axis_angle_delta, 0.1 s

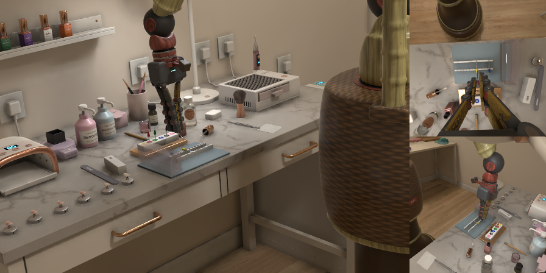R 622 47 89, -10 2 -99, 24 97 -1, 7. Camera -447 1439 676, 54 -77 -34, -83 -55 -7

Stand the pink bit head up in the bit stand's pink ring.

position: 1.1 -1.6 0.9; rotation: -0.08 -1.00 0.00 10.0; gripper: 0.7
